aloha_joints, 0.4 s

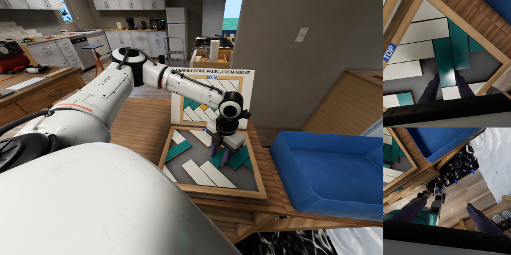R joints -7 138 40 121 -36 85 -131, 300 -223 308, 0 0 -100, 0 -100 0, 128. L joints 100 47 -110 111 92 -75 57, 425 206 39, 0 0 -100, -9 -100 0, 47. Torso joints 397. Base. Head 46 42. Camera 128 60 493, 52 53 -67, 72 -70 0
[1.743, 0.819, -1.928, 1.936, 1.601, -1.313, 1.002, 0.37, -0.115, 2.402, 0.691, 2.106, -0.632, 1.486, -2.291, 1.00, 0.397, 0.000, 0.000, 0.000, 0.800, 0.733]

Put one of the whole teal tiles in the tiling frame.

[1.742, 0.818, -1.929, 1.935, 1.599, -1.311, 1.002, 0.49, -0.116, 2.403, 0.691, 2.105, -0.632, 1.486, -2.292, 1.00, 0.397, 0.000, 0.000, 0.000, 0.799, 0.733]
